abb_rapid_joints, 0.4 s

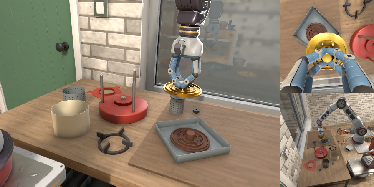R joints 24 37 98 -1 44 -106, 747 -237 186, 0 -1 -100, 14 99 -1, 0, tips 19 -6 145, 18 5 145, -18 5 145, -18 -6 145. Torso joints 522. Camera 119 -330 402, 86 33 -39, 38 -93 4
MoveAbsJ [23.9,37.0,98.5,-0.5,44.2,-105.6], vmax, fine, tool0;
g_MoveTo 0.0;
Set_thumb [19.0,-6.2,144.7];
Set_index [18.4,5.1,145.0];
Set_middle [-18.4,5.1,144.8];
Set_ring [-18.4,-6.3,145.4];
Set_torso [522.3];

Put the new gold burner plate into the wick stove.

MoveAbsJ [13.1,33.1,101.0,-0.1,45.7,-95.2], vmax, fine, tool0;
Set_thumb [18.3,3.8,139.2];
Set_index [18.4,-11.4,136.0];
Set_middle [-18.4,-11.5,136.0];
Set_ring [-18.4,11.3,136.2];
